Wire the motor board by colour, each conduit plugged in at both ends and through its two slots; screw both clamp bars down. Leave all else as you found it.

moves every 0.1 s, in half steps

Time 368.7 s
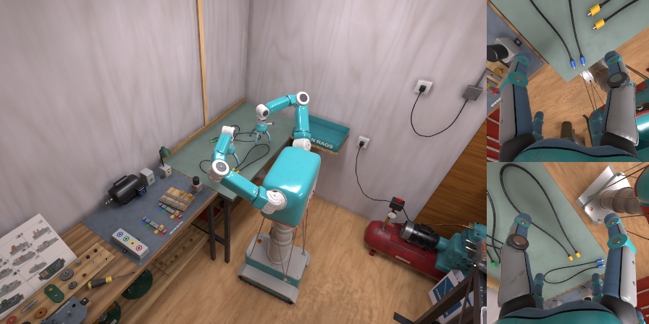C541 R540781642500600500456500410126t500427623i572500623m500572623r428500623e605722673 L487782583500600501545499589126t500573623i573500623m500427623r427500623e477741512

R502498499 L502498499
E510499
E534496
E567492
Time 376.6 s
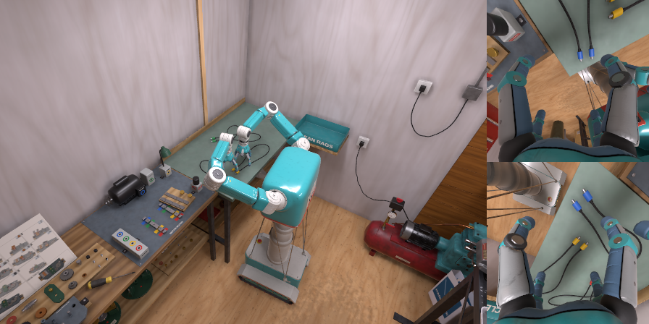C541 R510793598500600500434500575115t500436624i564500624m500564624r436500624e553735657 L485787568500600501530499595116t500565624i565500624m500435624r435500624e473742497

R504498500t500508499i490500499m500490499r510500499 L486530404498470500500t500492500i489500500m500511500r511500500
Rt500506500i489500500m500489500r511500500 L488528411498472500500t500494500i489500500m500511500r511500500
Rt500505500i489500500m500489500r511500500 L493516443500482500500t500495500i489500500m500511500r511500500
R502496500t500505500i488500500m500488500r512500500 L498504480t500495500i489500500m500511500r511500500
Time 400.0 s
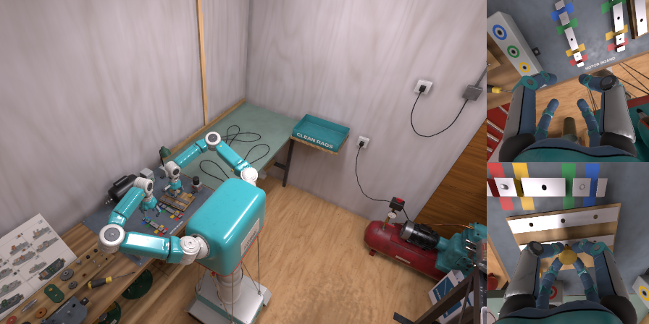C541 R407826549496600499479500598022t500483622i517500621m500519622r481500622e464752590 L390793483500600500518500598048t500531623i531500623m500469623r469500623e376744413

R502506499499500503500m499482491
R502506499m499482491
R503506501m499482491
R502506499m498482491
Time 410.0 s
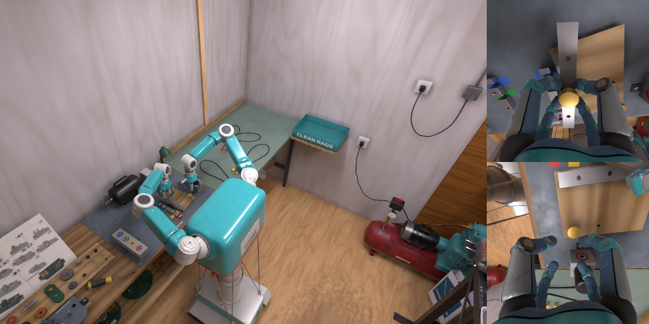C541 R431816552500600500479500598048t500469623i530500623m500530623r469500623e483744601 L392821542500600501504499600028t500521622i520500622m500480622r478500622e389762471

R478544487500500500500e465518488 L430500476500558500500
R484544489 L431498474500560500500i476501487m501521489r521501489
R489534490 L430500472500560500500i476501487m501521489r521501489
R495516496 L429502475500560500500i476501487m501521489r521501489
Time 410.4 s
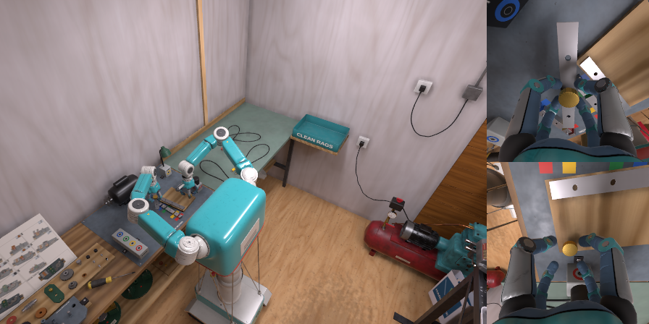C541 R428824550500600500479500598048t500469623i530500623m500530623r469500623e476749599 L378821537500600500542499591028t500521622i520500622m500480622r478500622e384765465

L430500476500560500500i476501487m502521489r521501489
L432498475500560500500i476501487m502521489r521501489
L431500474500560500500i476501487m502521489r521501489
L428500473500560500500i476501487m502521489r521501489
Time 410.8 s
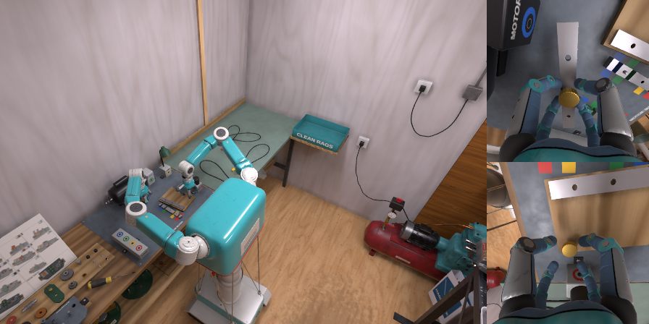C541 R428825550500600500479500598048t500469623i530500623m500530623r469500623e476749599 L360822531501600500581499558028t500521622i520500622m500480622r478500622e382767462

L432500475500558500500i476501487m502521489r521502489
L440506477500554500500i476502487m502521489r521502489
L454516481500544500500i476502487m502521489r521502489
L470526488498530501500i476502487m502521489r521502489
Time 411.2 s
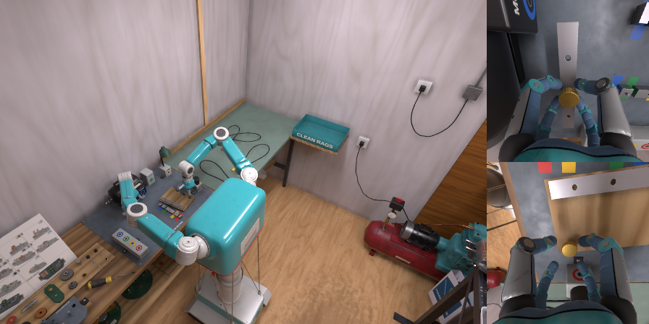C541 R428825550500600500479500598048t500469623i530500623m500530623r469500623e476749599 L348825527501600500596499528028t500521622i520500622m500480622r478500622e382771463

L484534493498516501500i476502487m502521489r521502489
L496540498501506502500i476502487m502521489r521502489
L502534499i476502487m502521490r521502490
L502516499i476502487m502521490r521502490
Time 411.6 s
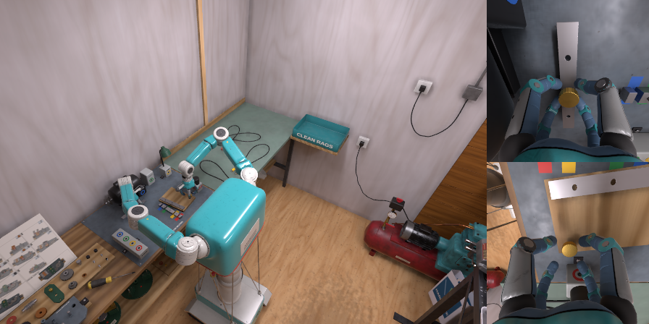C541 R428825550500600500479500598048t500469623i530500623m500530623r469500623e476749599 L346834526500600500598500521028t500521622i520500622m500480622r478500622e383775464

L502502499500500500500i476502487m503520490r521502490
Li476502487m503521489r521502489
Li476502487m503521489r521502489
Li476502487m503520489r521502489
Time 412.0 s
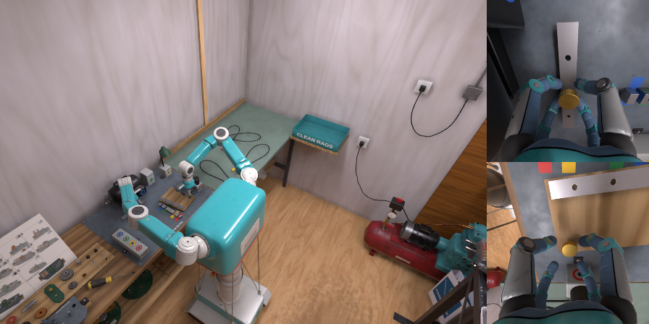C541 R428825550500600500479500598048t500469623i530500623m500530623r469500623e476749599 L346834526500600500598500521028t500521622i520500622m500480622r478500622e383776464

L503496501i476502487m503520489r521502489
L503498501i476502487m503520489r521502489
L502502499i476502487m503520490r521502490
L502506499i476502487m503520490r521502490
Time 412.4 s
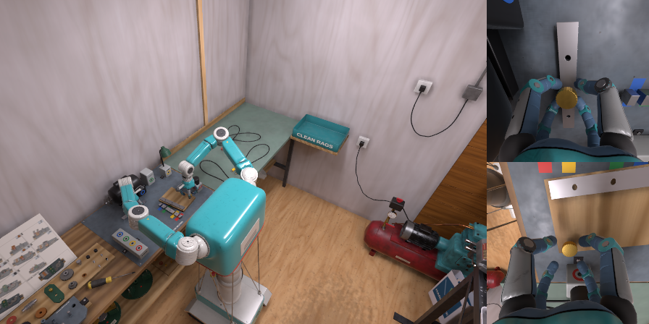C541 R428825550500600500479500598048t500469623i530500623m500530623r469500623e476749599 L346835527500600500598500521028t500521622i520500622m500480622r478500622e383776464

L502506499i476502487m503520490r521502490
L502506499i476502487m503520490r521503490
L502508499i476502487m503520490r521503490
L502508499i476503487m503520490r521503490
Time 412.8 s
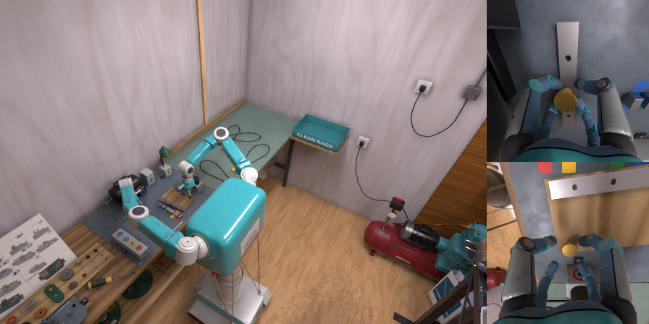C541 R428825550500600500479500598048t500469623i530500623m500530623r469500623e476749599 L346836527500600500598500521028t500521622i520500622m500480622r478500622e383777464

L501510497i476503487m503520490r521503489
L500496500i476503487m503520490r521503490
L502496499i476503487m503520490r521503490
Li476503487m503520490r521503490
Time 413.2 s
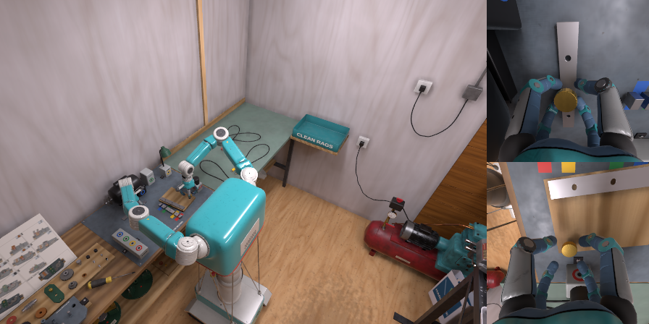C541 R428825550500600500479500598048t500469623i530500623m500530623r469500623e476749599 L346836527500600500598500521028t500521622i520500622m500480622r478500622e383777465

Li476503487m503520490r521503490
Li476503487m503520490r521503490
Li476503487m503520490r521503490
Li476503487m504520490r521503490
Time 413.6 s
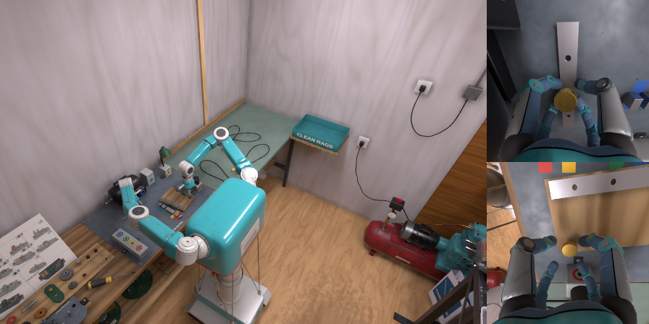C541 R428825550500600500479500598048t500469623i530500623m500530623r469500623e476749599 L346836527500600500598500521028t500521622i520500622m500480622r478500622e383777464

L501498497t500487494i480502490m502516492r517502492
Lt500495498i492501497m501506498r507501498
Lt500501500i501500500m500499500r499500500
Lt500502500i502500500m500498500r498500500
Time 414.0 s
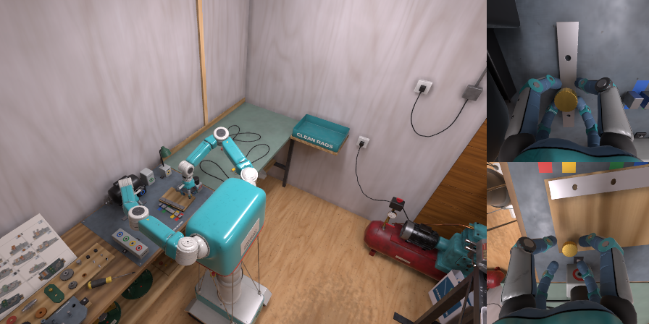C541 R428825550500600500479500598048t500469623i530500623m500530623r469500623e476749599 L346836526500600500598500521030t500523623i521500623m500479623r477500623e383777464

Lt500503500i503500500m500497500r497500500
Lt500504500i504500500m500496500r497500500
Lt500508500i510500500m500490500r492500500
Lt500509500i511500500m500489500r491500500
Lt500508500i511500500m500489500r495500500
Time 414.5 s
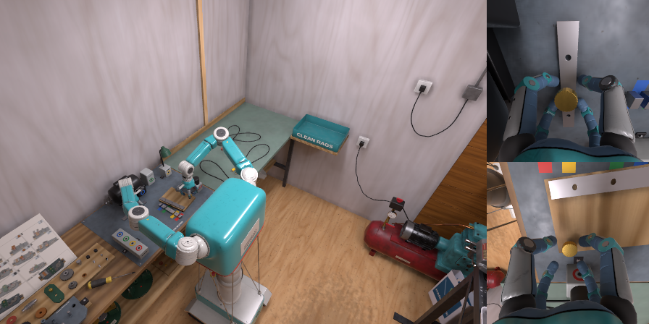C541 R428825550500600500479500598048t500469623i530500623m500530623r469500623e476749599 L346836526500600500598500521042t500529623i527500622m500473622r471500623e383777464

Lt500503500i509500500m500491500
Li504500501m500496500
Lt500493499i491500499m500510499r509500498
Lt500486496i480500495m500521494r518500494
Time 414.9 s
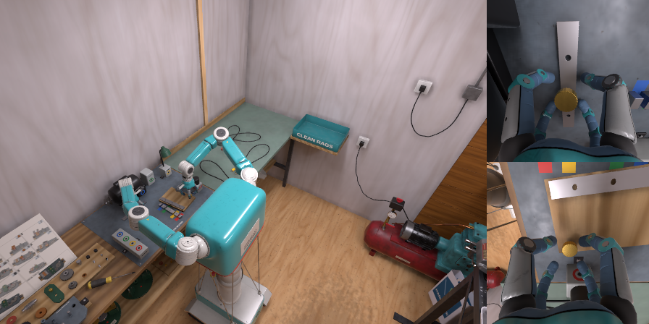C541 R428825550500600500479500598048t500469623i530500623m500530623r469500623e476749599 L346836526500600500598500521055t500534623i534500622m500465622r468500623e383777464

Lt500482494i473500491m500527491r524500491
Lt500504502i504500502m500496502r494500502
Li512500504m500488504r488500504
Lt500511503i514500504m500486504r486500504
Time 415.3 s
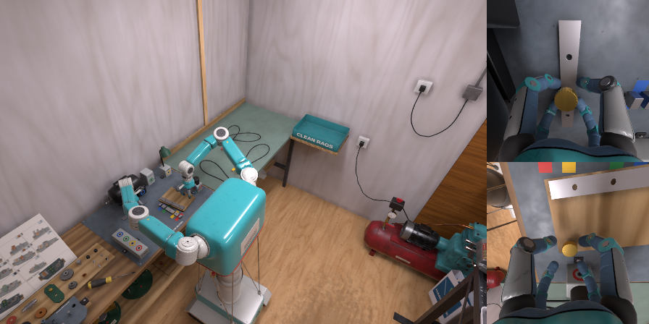C541 R428825550500600500479500598048t500469623i530500623m500530623r469500623e476749599 L346836526500600500598500521035t500525622i523500621m500477621r476500621e383777464

Lt500505501i508500502m500492502r492500502
L502498499i506500501r498500500
R499510503 L500484500t500499500
R497524507t500504500i497500500m500496500r503500500 L500468500m500498500r502500499
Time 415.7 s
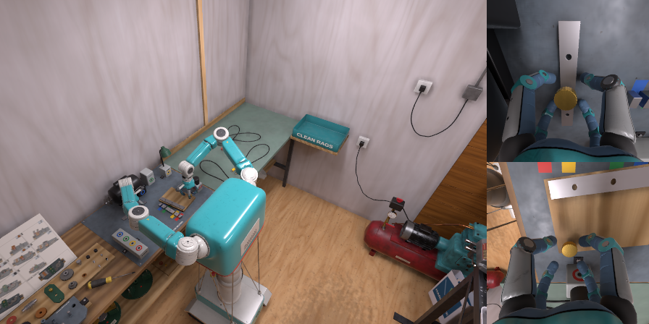C541 R428826550500600500479500598048t500469623i530500623m500530623r469500623e476750599 L346835526500600500598500521053t500533624i533500624m500467624r467500624e383777464

R499526505t500512500i489500500m500488500r511500500 L500450500i499500500m500501500
R501518502t500512500i489500500m500487500r511500500 L503438498
R502510499i489500500m500492500r512500500 L508434490m500502499
Rt500505500i495500500m500494500r505500500 L517436481
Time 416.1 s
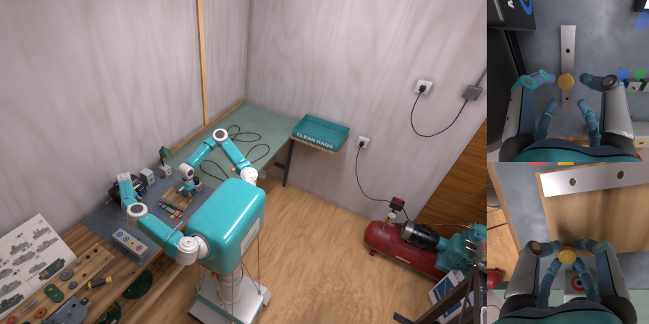C541 R427831551500600500479500598026t500480623i521500623m500520624r478500623e475752600 L347823526500600500598500521051t500532624i533500624m500467624r468500623e382770463

Rt500501500m500498499r501500500 L531446465
R502498499t500505498i494500497m500491496r507500497 L545456450
Rt500510495i487500494m500484492r514500493 L554464438
Ri488500494 L559466435
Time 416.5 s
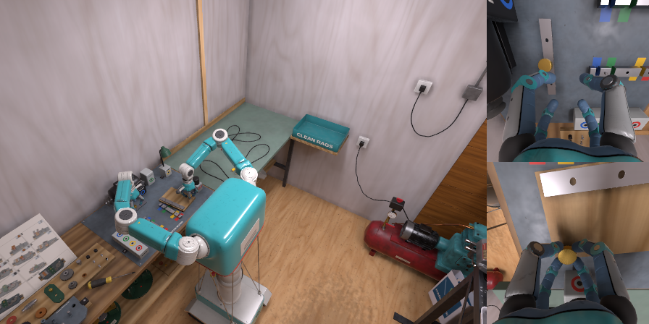C541 R427831551500600500479500598023t500482623i517500622m500519623r480500623e475752600 L355814516500600500598500521050t500532624i533500624m500468623r468500623e375762446

Ri490500495 L561466434
L558466437
L540476458
L518488483
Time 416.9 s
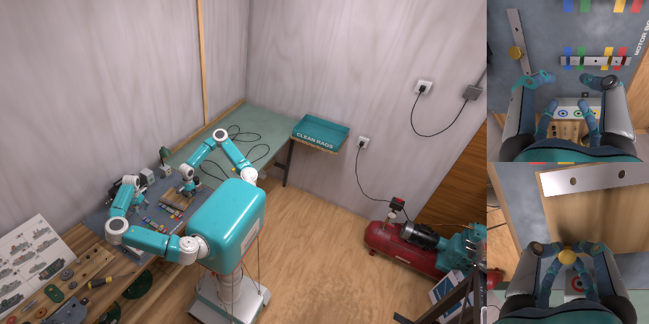C541 R427831551500600500479500598022t500482623i517500622m500518623r480500623e475752600 L366808503500600500598500521050t500532624i533500624m500468623r468500623e372757431

hold
hold
hold
R502484499
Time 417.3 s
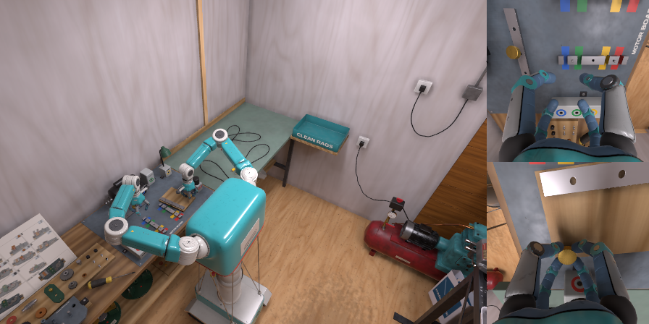C541 R427831551500600500479500598022t500482623i517500622m500518623r480500623e475752600 L367808503500600500598500521050t500532624i533500624m500468623r468500623e372757431

R502472499
R498466497
R491466493i490500495m499485493r514500493
R472478484t500511494i488500494m499483492r516500492
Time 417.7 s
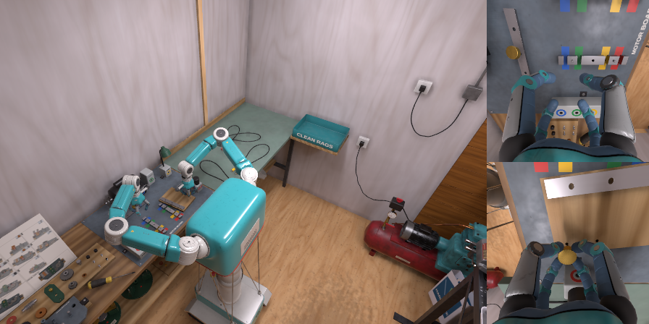C541 R427825551500600500479500598022t500482623i517500622m500518623r480500623e476750599 L367808503500600500598500521050t500532624i533500624m500468623r468500623e372757431

R454492474t500512494i486500493m499481491r518500491
R445498470t500513494m499481490
R445498470m499480490
R448498471m499481490e454506458
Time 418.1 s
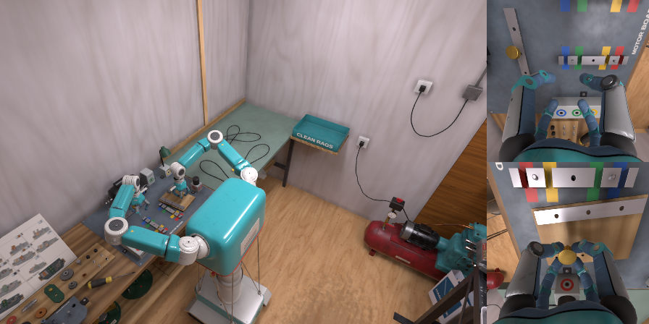C541 R415824545500600500479500598022t500483623i516500622m500518623r481500622e466751592 L367808503500600500598500521050t500532624i533500624m500468623r468500623e372757431

R447498469
R445498470
R451500473
R471498482
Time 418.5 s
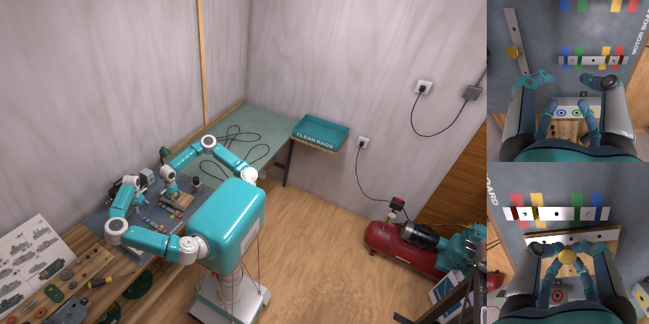C541 R403824538500600500479500598022t500483623i516500622m500518623r481500622e457754583 L367808503500600500598500521050t500532624i533500624m500468623r468500623e372757431

R490496494
R499496498
Rt500513493m499481490r519500491
Rm499481490
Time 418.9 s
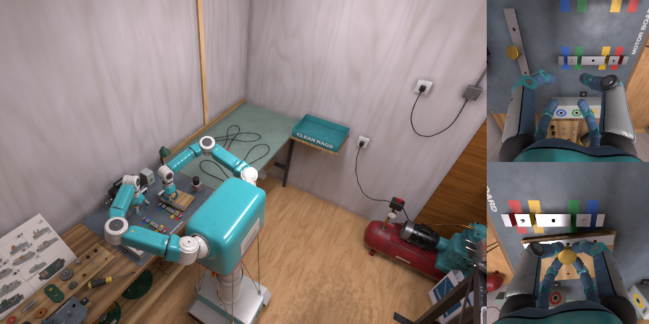C541 R401824538500600500479500598022t500483623i516500622m500518623r481500622e456754582 L367808503500600500598500521050t500532624i533500624m500468623r468500623e372757431

Rm499481490
R503498501m499481490
R504500502499500503500m499480490
R502504503498500504500m498480490
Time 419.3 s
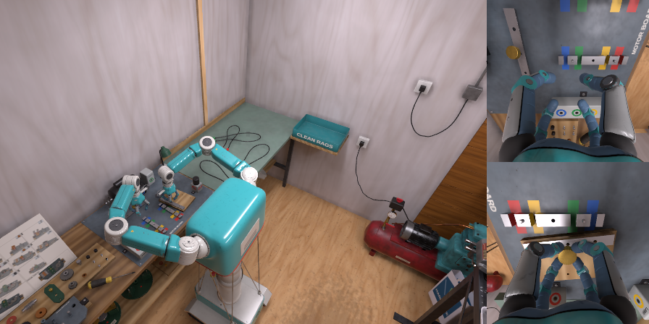C541 R401825538499600500479500598021t500483623i516500622m500518623r481500623e457754582 L367808503501600500598500521050t500532624i533500624m500468623r468500623e372757431

R502506503497500502500m498480490
R504506502497500502500m498480489
R503504501m498480489
R503504501m498480489
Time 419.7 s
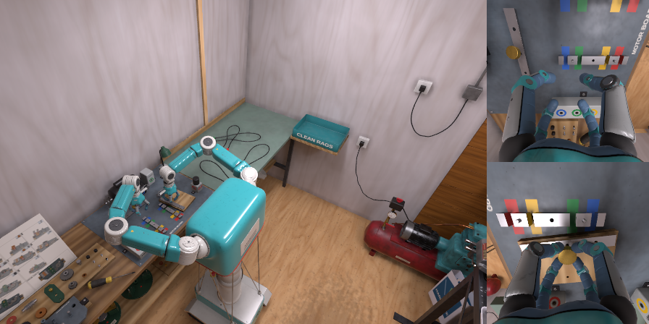C541 R402827539498600498479502598021t500483623i516500622m500518623r481500623e458755584 L367808503501600500598500521050t500532624i533500624m500468623r468500623e372757431

R502506499m498480489
R502508499m498481490
R502508499m498481490r519500490
R502506499m498481490
